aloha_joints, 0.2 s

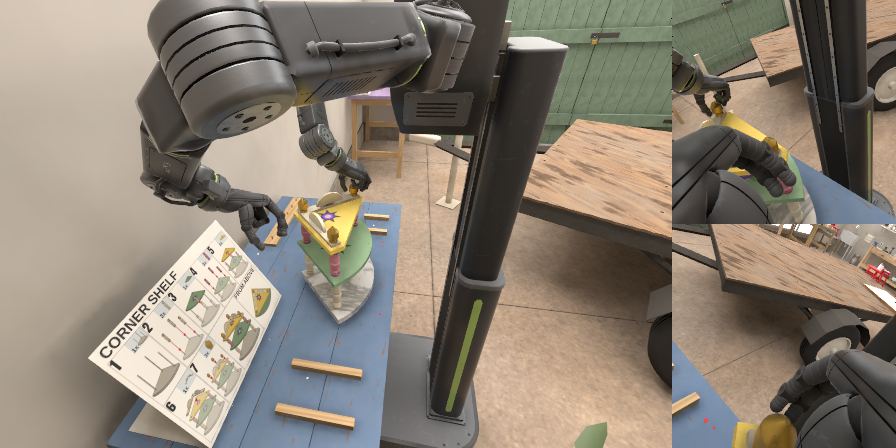R joints 86 10 -132 113 107 -71 -102, 240 -108 282, 7 -25 -97, -95 -33 2, 34, tips 12 16 104, 20 63 106, 5 63 105, -9 34 55, -18 33 49. L joints 103 61 -135 103 133 -75 -86, 327 285 372, -39 17 -91, 41 91 0, 40, tips 13 -13 104, 20 -65 106, 6 -66 105, -8 -34 56, -18 -33 50. Torso joints 934. Base. Camera 87 742 729, 20 -81 -55, -98 -21 -4
[1.794, 1.064, -2.350, 1.791, 2.324, -1.301, -1.494, 0.49, 0.013, -0.013, 0.104, 0.020, -0.065, 0.106, 0.006, -0.066, 0.105, -0.008, -0.034, 0.056, -0.018, -0.033, 0.050, 1.504, 0.171, -2.310, 1.967, 1.873, -1.235, -1.780, 0.42, 0.012, 0.016, 0.104, 0.020, 0.063, 0.106, 0.005, 0.063, 0.105, -0.009, 0.034, 0.055, -0.018, 0.033, 0.049, 0.934, 0.000, 0.000, 0.000]

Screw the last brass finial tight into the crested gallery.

[1.795, 1.065, -2.350, 1.792, 2.325, -1.301, -1.493, 0.49, 0.013, -0.013, 0.104, 0.020, -0.065, 0.106, 0.005, -0.066, 0.105, -0.008, -0.034, 0.055, -0.018, -0.033, 0.050, 1.500, 0.084, -2.335, 1.906, 1.924, -1.270, -1.638, 0.43, 0.012, 0.016, 0.104, 0.020, 0.063, 0.106, 0.005, 0.063, 0.105, -0.009, 0.034, 0.055, -0.018, 0.034, 0.049, 0.934, 0.000, 0.000, 0.000]
